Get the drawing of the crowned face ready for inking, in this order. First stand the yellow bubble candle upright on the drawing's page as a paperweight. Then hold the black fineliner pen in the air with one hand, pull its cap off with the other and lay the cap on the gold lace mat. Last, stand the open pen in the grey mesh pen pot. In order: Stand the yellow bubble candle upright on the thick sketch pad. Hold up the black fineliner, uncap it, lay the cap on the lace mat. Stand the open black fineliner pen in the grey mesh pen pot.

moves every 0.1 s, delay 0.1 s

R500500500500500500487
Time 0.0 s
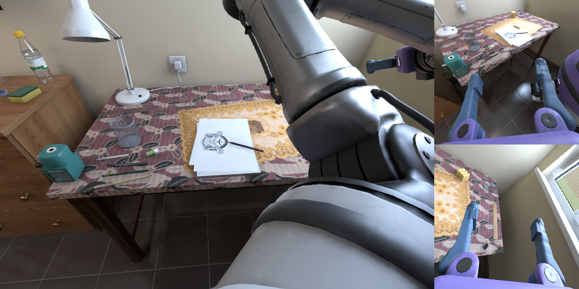C543 R609538368535535587588457483100e516502348 L406566279557538573582472450100e398595181

R499499503499501498500
R498497507498502494500
R495495515494504488500
R492492524490506481500
R489488534486508474500e445556488
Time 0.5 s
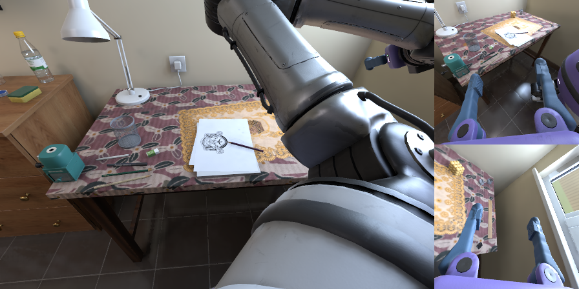C542 R607536375546535581578440482087e503513347 L406566279557538573582472451100e398595181

R487486542481510468500e450566483
R485485548478511465500e460565481
R484485552478511465500e476553485
R484484555480510464500e491545492
R485485556483508464500e503542500
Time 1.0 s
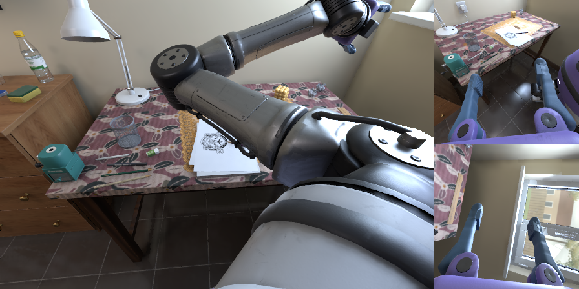C543 R598528401579521557522403504087e486544339 L406565279557538573582472451100e398595181

R485487558487506464500e519554508
R485488558490504462500e538572512
R485490558492502460500e560580512
R485491557494500458500e582575510
R483491554495498456500e598559507
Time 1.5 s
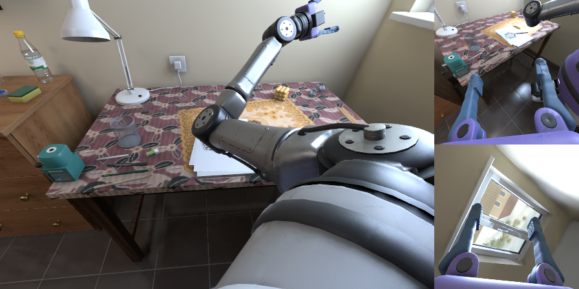C543 R589522434580468551451416523087e512581345 L406566279557538573582472451100e398595181

R480491551496497455500
R479491547496497454500
R477491543495498454500
R475491539493498454500
R474491535492498454500
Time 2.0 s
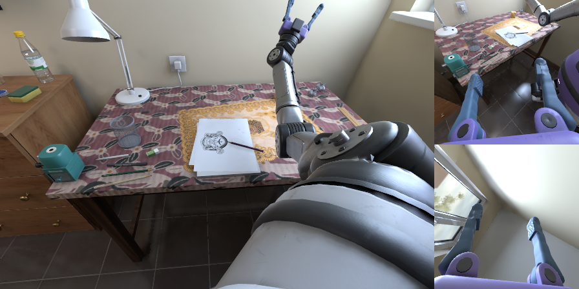C543 R576519460527425560404486525087e562582350 L406566279557538573582472451100e398595181

R474493530491498454500
R475496525490498454500
R478499520489498456500
R482502515488498458500
R486506511487498460500
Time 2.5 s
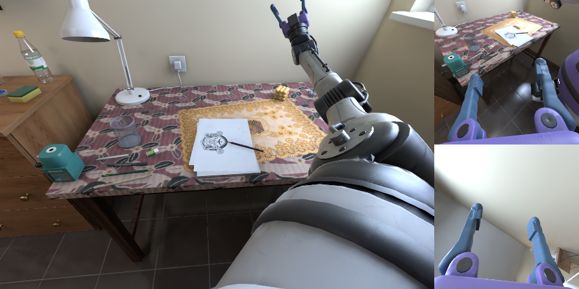C543 R563520474464443574427567516087e580557353 L406566279557538573582472450100e398595181

R491511506486498461500
R496517502486499465500
R501521499486500469500
R503524497486501471500
R507526495486502473500
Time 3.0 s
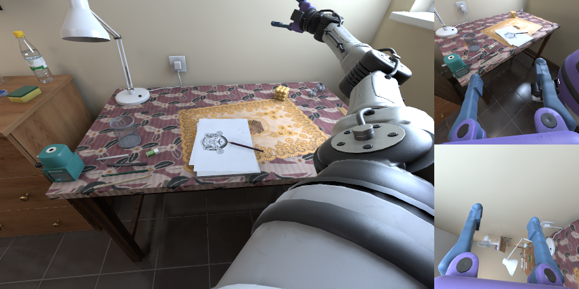C543 R561530475443495582483598494087e587543351 L406566279557538573582472451100e398595181

R512529494486504474500
R515532494486506473500
R516532494487508472500
R518531495489509472500
R518528496492510471500
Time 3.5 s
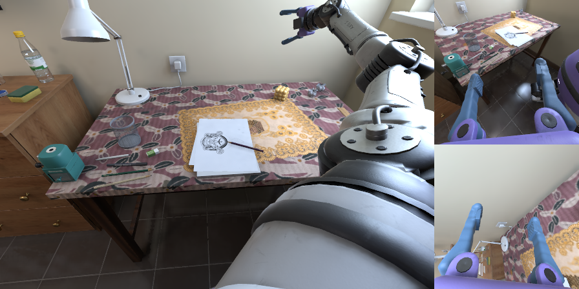C542 R570547472463541584530590469087e592539347 L406566279557538573582472451100e398595181

R517526498493510469500
R516523500494509466500
R514520501495509463500
R513516502495508461500
R511513503495506459500
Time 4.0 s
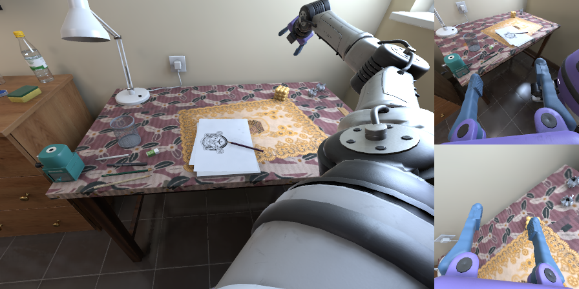C542 R578559472512558581572551453087e588542350 L406566279557538573582472451100e398595181

R509510503494504462500
R506507503494503468500
R504505502495502476500
R502503501496501485500
R502501501498501492500
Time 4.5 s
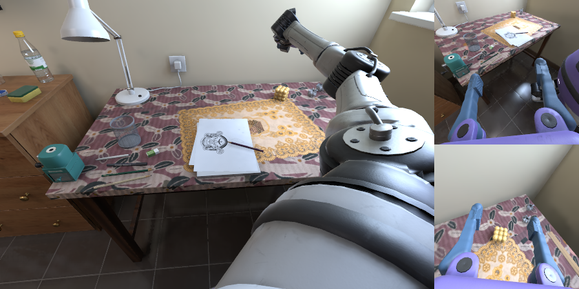C543 R581562473545549574585503447087e578546356 L406566279557538573582472451100e398595181

R500500501499500497500
R500500500
R501500500500500500500
hold
R500502500 L500502500
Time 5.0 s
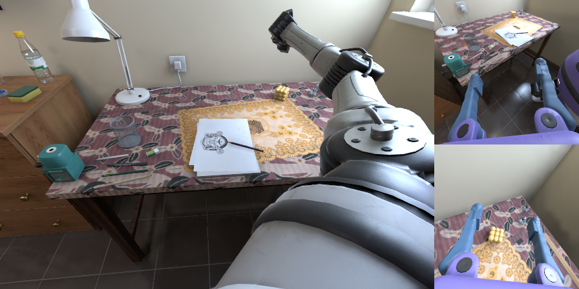C543 R581562473547549574585500447087e577546356 L406566279557538573582472451100e398595181

R499507500e501505500 L500507500e500507500
R500514500e500513500 L500513500e500514501
R500520500e500519500 L500519500e500519500
R500525500e501521500 L500524500e501521498
R500523500e501521500 L500524500e501522499
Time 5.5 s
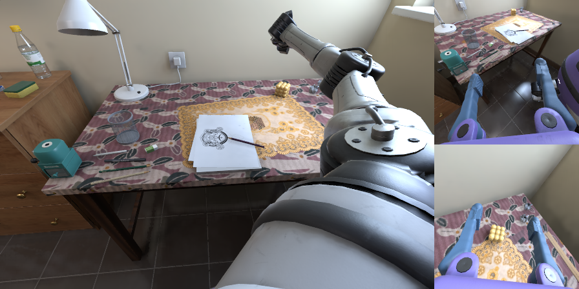C543 R581564473546549574585500447087e577546356 L406567279557538573582472450100e399595180

R500522500e500521500 L500522500e501521500
R500520500e500520500 L500521500e500520500
R500520500e500520500 L500520500e500520500
R501519500e500520500 L500519500e499519501
R500520500e500520500 L500519500e500520500
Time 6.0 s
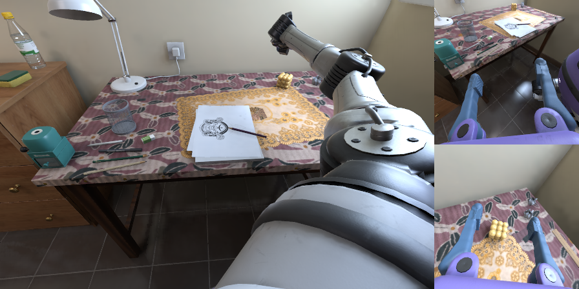C543 R581564473546549574585500447087e577546356 L406567279557538573582472450100e399596180

R500520500e500520500 L500520500e500520500
R500519500e500520500 L500520500e500520500
R500519500e500520500 L500520500e500520500
R500517500e500519500 L500517500e499518501
R500512500e499517500 L500511500e497515503
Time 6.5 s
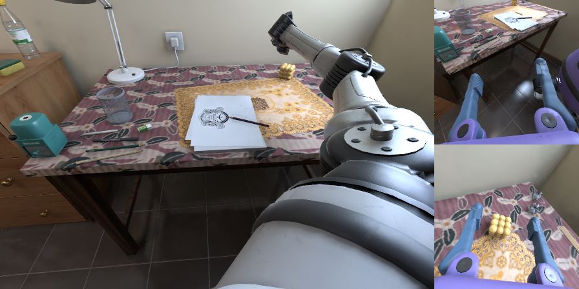C543 R581564473546549574585500447087e577546356 L406567279557538573582472451100e399595180

hold
hold
L500500500
hold
hold
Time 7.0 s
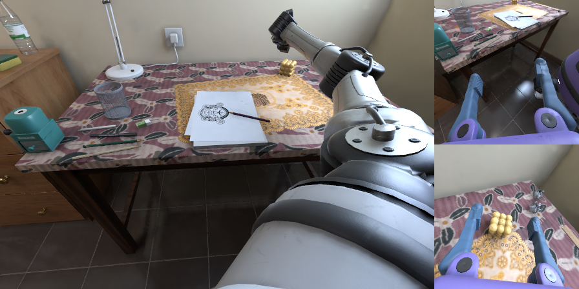C543 R581562473546549574585500447087e577546356 L406565279557538573582472451100e398595181

R501509502
R503518505499500500500
R505527508499500501500
R506532509499500501500
R506531509
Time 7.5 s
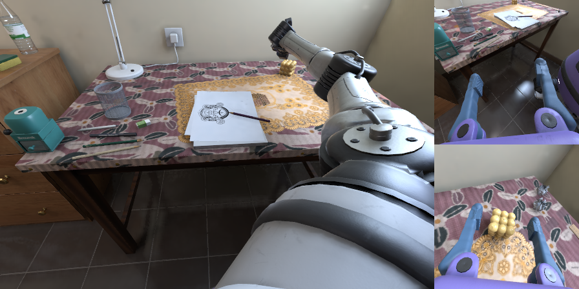C542 R583573477546550573585500447087e573549357 L406565279557538573582472451100e398595181

R504527509
R504522507
R503516505
R502508503
R500502501
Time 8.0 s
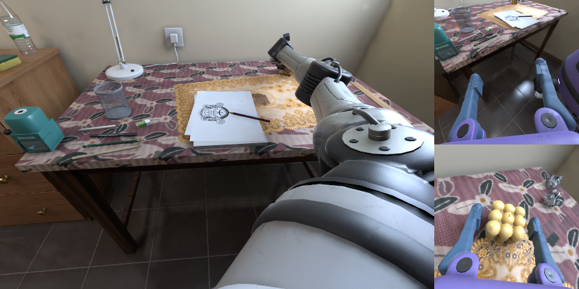C543 R585584480546550573585500447087e564552360 L406565279557538573582472451100e398595181

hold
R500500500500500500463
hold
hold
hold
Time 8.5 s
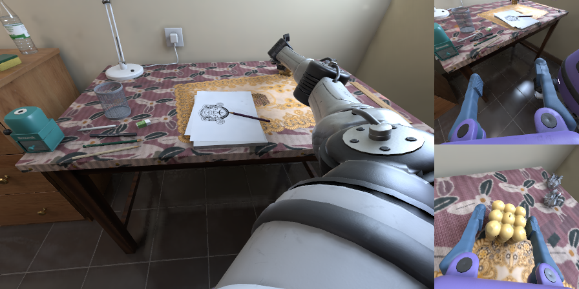C543 R585584480546550573585500447061e564552360 L406565279557538573582472451100e398595181

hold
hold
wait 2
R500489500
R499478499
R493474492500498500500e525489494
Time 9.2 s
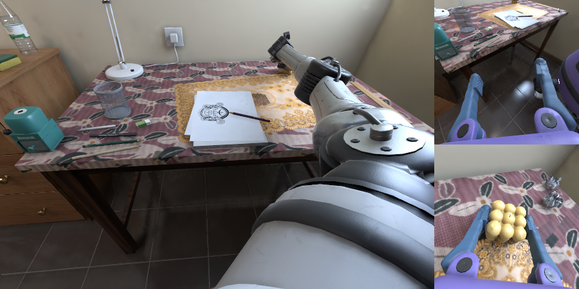C543 R585579480546550573585500447061e565550360 L406566279557538573582472451100e398595181

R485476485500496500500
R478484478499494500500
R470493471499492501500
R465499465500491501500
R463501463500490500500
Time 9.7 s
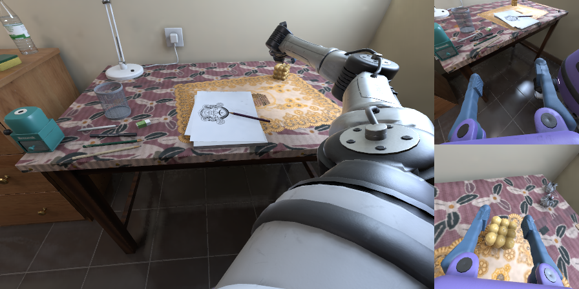C543 R571572466537550579591500458062e587544351 L406566279557538573582472450100e398595181

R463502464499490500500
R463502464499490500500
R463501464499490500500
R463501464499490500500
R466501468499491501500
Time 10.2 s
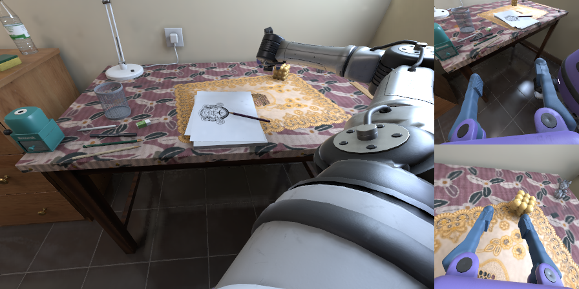C543 R551572446521550584597500476050e597538344 L406566279557538573582472450100e398595181

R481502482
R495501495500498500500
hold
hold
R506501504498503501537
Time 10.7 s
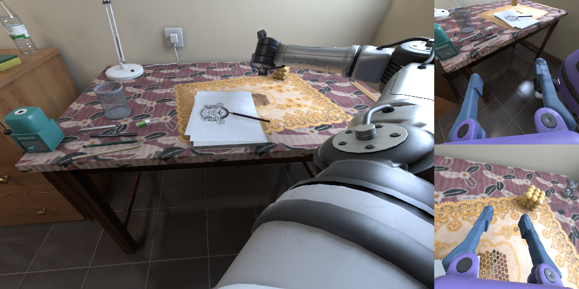C542 R547572441517550585598500481050e598537343 L406566279557538573582472450100e398595181

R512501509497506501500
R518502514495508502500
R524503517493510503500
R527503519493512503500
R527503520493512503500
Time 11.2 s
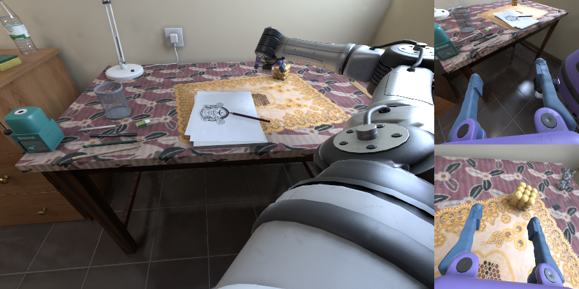C543 R558573449528560575593501464087e593540346 L406566279557538573582472451100e398595181

R527505521493511503500
R526507522494511502500
R521510520496508501500
R517513519497504501500
R514515519
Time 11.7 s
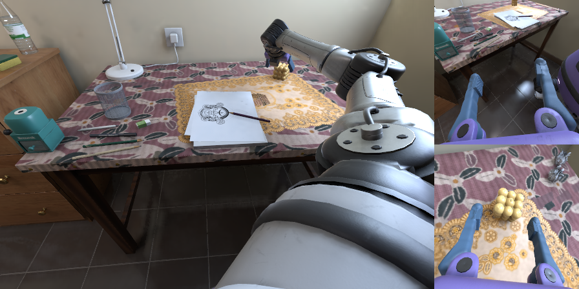C543 R570578461537569563586500449087e582546353 L406566279557538573582472451100e398595181

R511516518
R509513515
R507509511
R504505506
hold
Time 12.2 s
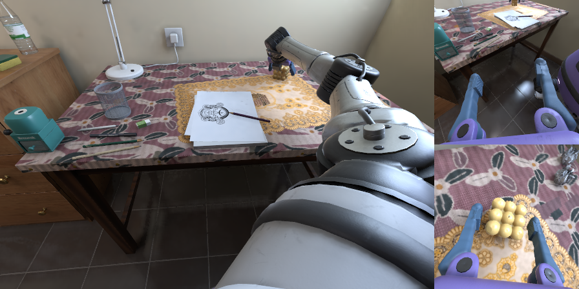C543 R575585468537569563586500449087e576549356 L406566279557538573582472451100e398595181

hold
R500500500500501500461
hold
hold
hold
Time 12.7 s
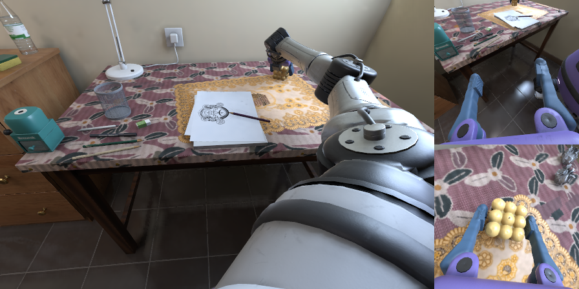C543 R575585468537569562586500449061e575549356 L406566279557538573582472451100e398595181

hold
hold
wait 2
R500487500
R498475499500499500500
R488471488500496500500
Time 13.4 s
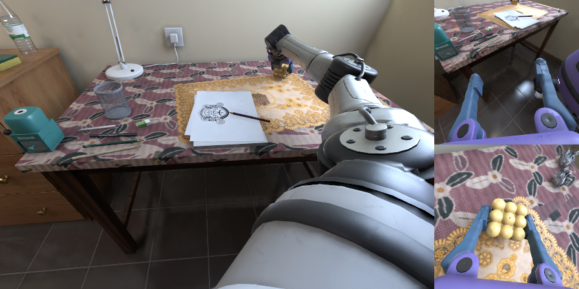C543 R574579468537569563586500449060e575548356 L406566279557538573582472451100e398595181

R476475477501492500500
R467486468500489500500
R462496464499488500500
R460501462499488500500
R460502461499487500500
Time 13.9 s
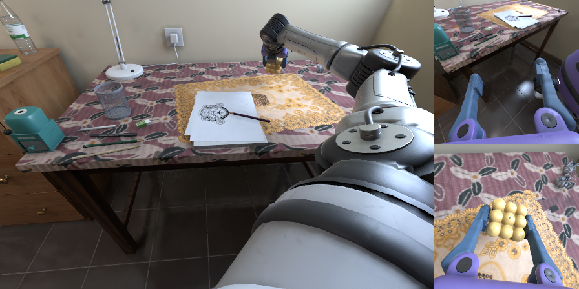C543 R557572451524568569594500467060e591541348 L406566279557538573582472450100e398595181

R460501461499487500500
R460501461499487501500
R460501461499487501500
R460501461499487500500
R460500462500488500500
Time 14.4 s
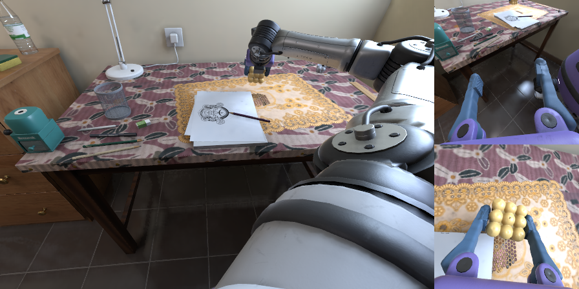C543 R535573429507568573600500491060e597536343 L406566279557538573582472450100e398595181

R462502463500488500500
R470512471499490501500
R480522482499494501500
R490521491500497500500
R497515497
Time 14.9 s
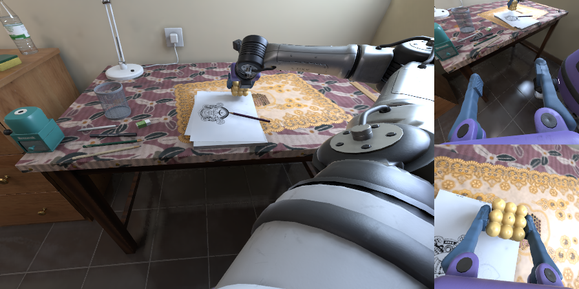C543 R522580415496568573600500506060e597536343 L406566279557538573582472451100e398595181

hold
R500502500
hold
hold
R500500500500500500527
hold
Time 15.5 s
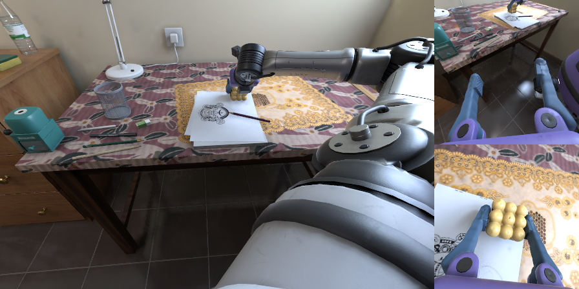C543 R521582415496568573600500506060e597537343 L406566279557538573582472451100e398595181

hold
hold
hold
hold
R500494498
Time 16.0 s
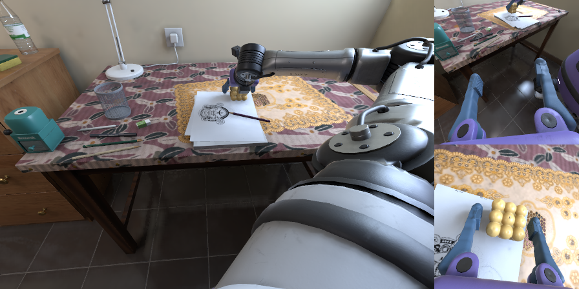C543 R521582415496568573600500506087e597537343 L406566279557538573582472451100e398595181

R500482495
R498468491500499500460
R495458486499496500460e504501498
R487463482499492499460
R476478479499486498500
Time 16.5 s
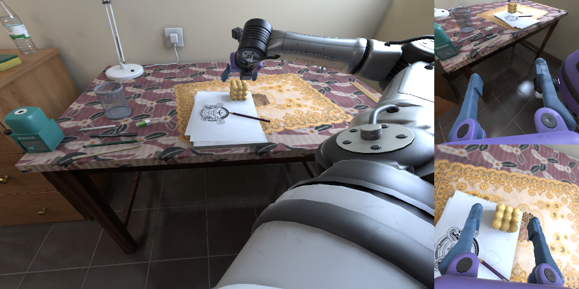C542 R519565409491569572599500513071e598536342 L406566279557538573582472450100e398595181

R469493479498483498460
R468498479498482498473
R468500480498481498500
R467501479498481498500
R468500480498481498500 L501499503500500502460
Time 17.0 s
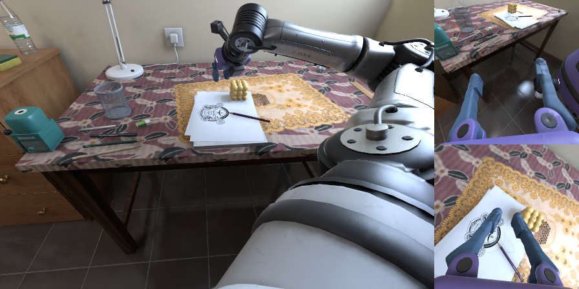C543 R501563397471572563589496546020e594539346 L406566279557538573582472451100e398595181

R469500480498481499500 L502498509500501505460
R469501480498482499500 L504496516500503509460
R468501479498481498500 L506495523501504513500
R468500479498481498500 L507494527501504516460
R469500479498482498500 L507493528501504516471
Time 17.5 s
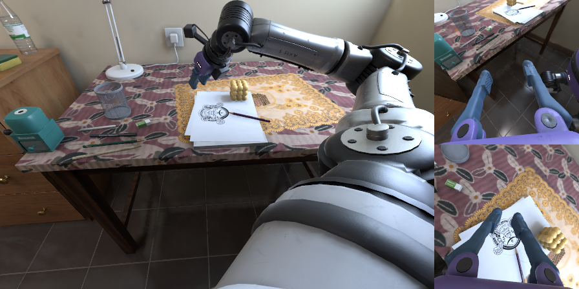C543 R484563385453576546566495575020e586543351 L409563289552548570583489446060e394589191

R469502479498482498500 L507493527501504516500
R469504479498481498500 L507493528501504516500
R470505480498481498500 L507493528501503516500
R471507480498481498500 L507493528501503517500
R471509479498481498500 L506493528501504517500
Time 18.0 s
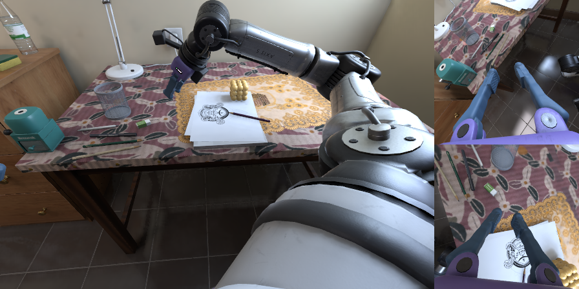C542 R467565373444579524535496594020e573548357 L412560305540562567578516439032e391577207

R471510479498482498500e476506508 L506493527501504516500
R471511480498482498500 L506493527501504515500
R472512481498482499500 L507493527501504515500
R476512483498484499500 L506494523501503514500e506484522
R482508487498488499500 L504495516501502510500
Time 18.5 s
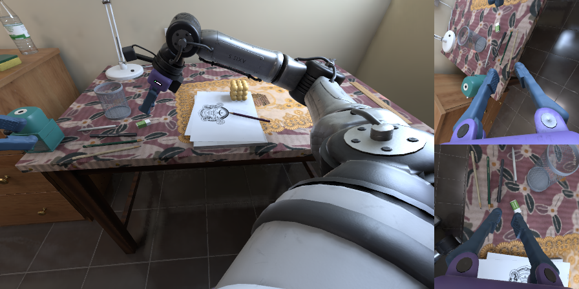C543 R451572362443582502501499600020e559553361 L416556320525571565565538434032e393565221

R489504492499493499500 L502497509500501506500
L500499504
L500500501
hold
hold
R494507500
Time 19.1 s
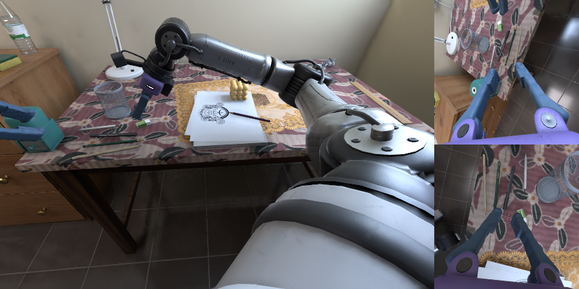C543 R449573360443582497495500600020e556553361 L416555322522573565562541433032e394563224

R486514499
R477521499
R473525499
R479527499
R488524500
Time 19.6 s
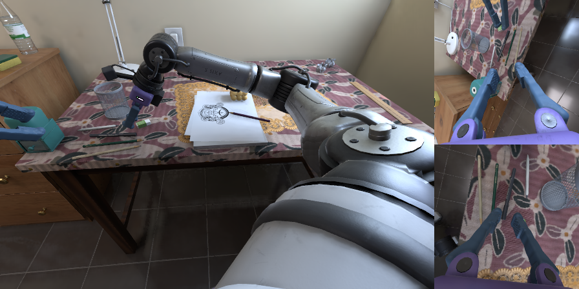C543 R438583360444582497495500600020e546559361 L416555322522573565562541433032e394563223

R494519500
R498513500
R500506500
hold
hold
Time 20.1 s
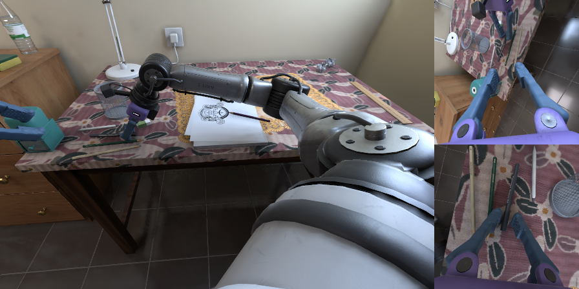C542 R436590360443582497495500600020e546561360 L416555322522573565562541433032e394563224

R500501500500500500490
R500501500500500500490
R500501500500500500491
R500500500500500500495
R500500500500500500495
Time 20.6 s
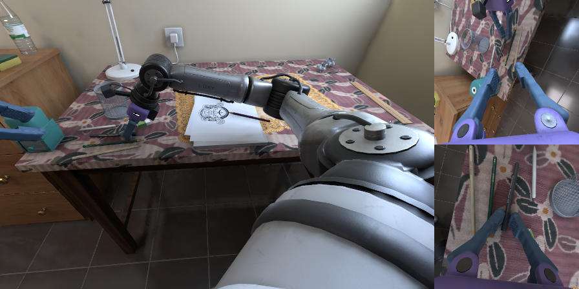C543 R436590360443582497495500600010e546561360 L416555322522573565562541433032e394563223

R500500500500500500495
hold
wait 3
R500488500 L501498506501501503500
R500474501500499500500 L502497513501502507500
R502460502500495499500 L504495519500503512500
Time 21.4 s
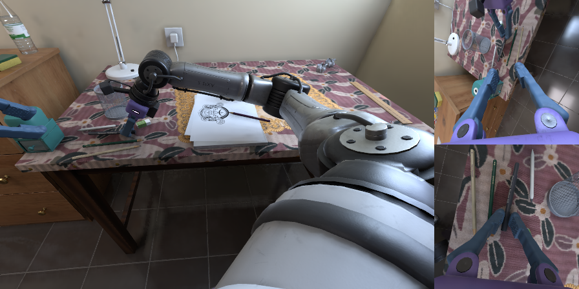C543 R436585360443582497495500600010e545559361 L417554325519573565559545433032e394561226

R505452504501491498500 L504494524500503515500
R506448506501489497500 L505492527501504516500
R506451506501488496500 L504492528501504516500
R505461505501490497500 L504492528501503516500
R503473503501493498500 L505493527502503516500
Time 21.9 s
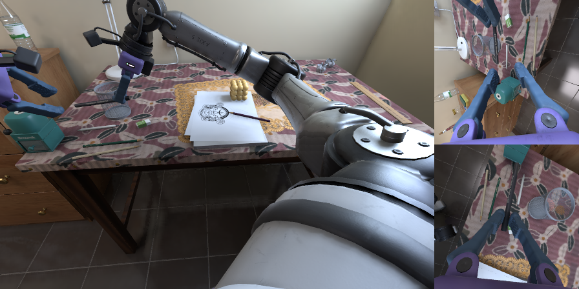C542 R439559363449585488475499597010e538549363 L419550340501576565538559429032e401548237

R502487501500496499500 L504499528502503514500
R500497500 L501506529501503511500
L500514526500502506500
L499519522
R500500500 L498519517501500501500
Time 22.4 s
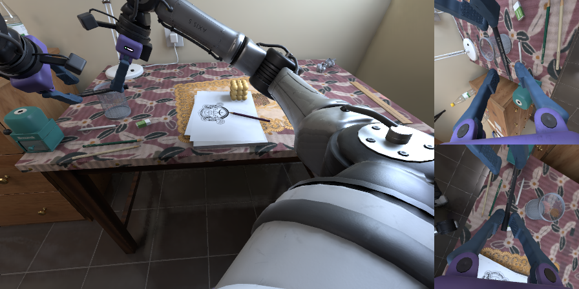C543 R439556363450586486472499596010e537547363 L420555355492575565525565428032e410544246

L498515513
L499509507
hold
hold
hold
L499500500500500499468
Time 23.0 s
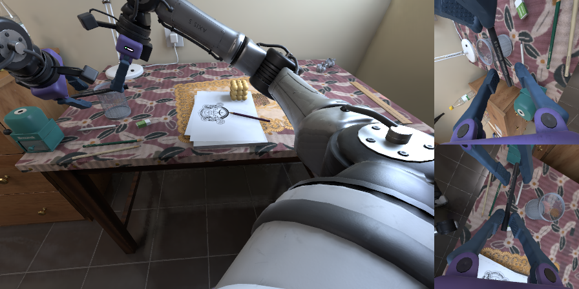C543 R439556363450586486472499596010e537547363 L419559358491575566524566429032e412545247

hold
L500500500
hold
hold
hold
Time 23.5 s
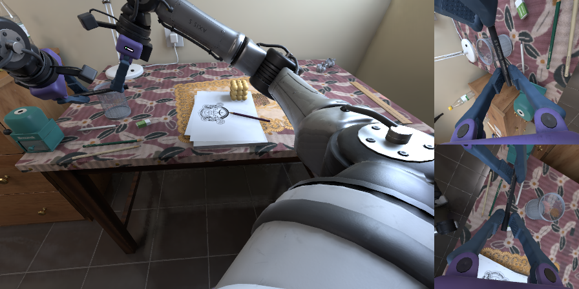C543 R439556363450586486472499596010e537547363 L419559358492575566525566429006e412545247

R502500501
R507499502
R512499504
R516499505
R517499505
R516499504
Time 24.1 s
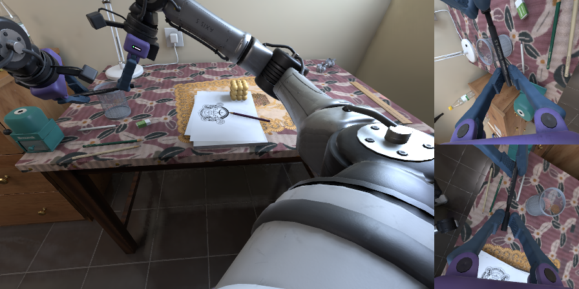C543 R445555364450585486472499596010e543547363 L419559358492575566525566429006e412545247

R512499503
hold
hold
hold
R508501507500501500500
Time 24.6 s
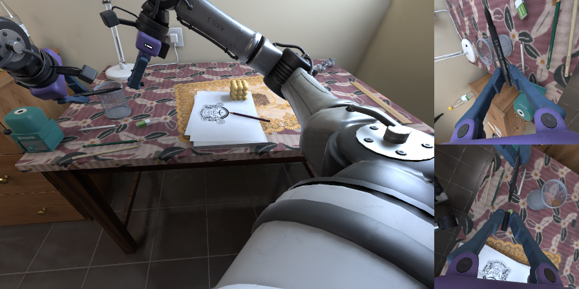C543 R449555366450586486472499596010e545547363 L419559358492575566525566429006e412545247

R516503516500503501500
R517509530500507501500
R514514542500510501500
R512516548500512501500 L500501500500497497500
R512516548500513501500 L502501501501495493500
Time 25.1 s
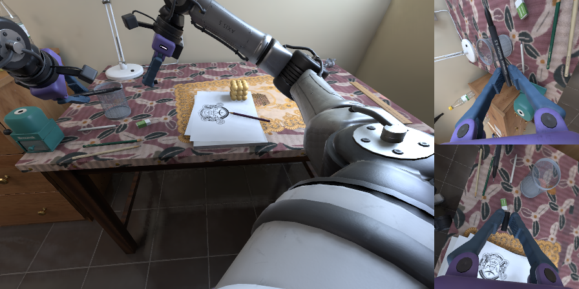C543 R456560381448585492484499599010e553549362 L419559358492575566526566429006e412545247

R512516548500513501500 L503502501502493489500
R512517548501512501500 L503503500502490486500e502511501
R512516548501512501500 L503502500502489485500
R512516548501513502500 L504503501502490485500
R512516549500513502500 L503503501502490486500
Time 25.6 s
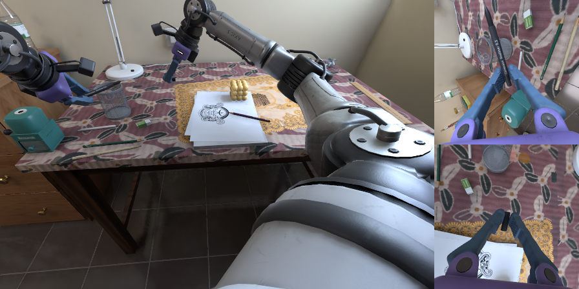C543 R462569408445584504507500600010e554550362 L421560359498573568552559438006e413550247

R512517548500512501500 L503503501502489485500
R512518546501512501500 L503502501503489485500
R511522542501511501500 L503502501503490485500
R506529527501507500500 L503503501502490485500
R501533511501503500500 L503503501502489485500
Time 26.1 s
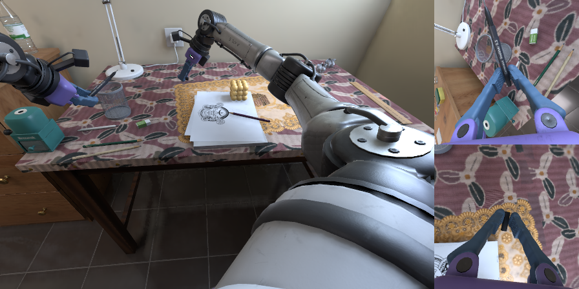C543 R469580433446582516529501596010e547552362 L422562359505570572578542454006e413556246

R500525502 L504502501502489486500
R500514500 L504502501502490486500
R500506500 L503502501503490485500
L503503500503490485500
L503502501502490485500
